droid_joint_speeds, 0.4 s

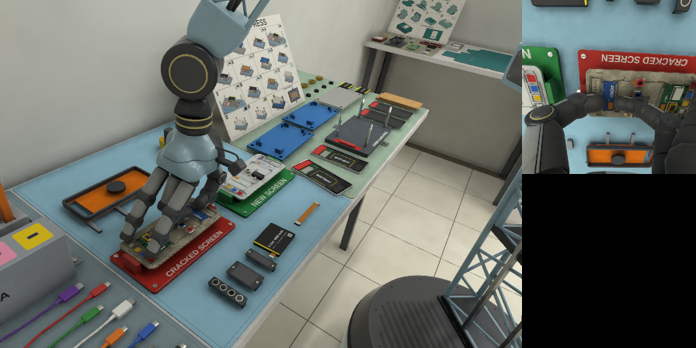R joints -6 59 -6 90 12 31 -58, 787 30 837, 2 2 -100, 63 78 2, 13, tips 0 -19 157, 30 125 157, 0 17 160, -30 124 157. Torso joints 624. Camera 740 554 1285, -12 -82 -56, -99 7 10

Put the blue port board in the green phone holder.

[0.00, 0.00, 0.00, 0.00, 0.00, 0.00, 0.00, 0.94, 0.000, -0.003, -0.001, 0.000, -0.006, 0.004, 0.000, -0.004, -0.002, 0.000, -0.005, 0.005, 0.000]
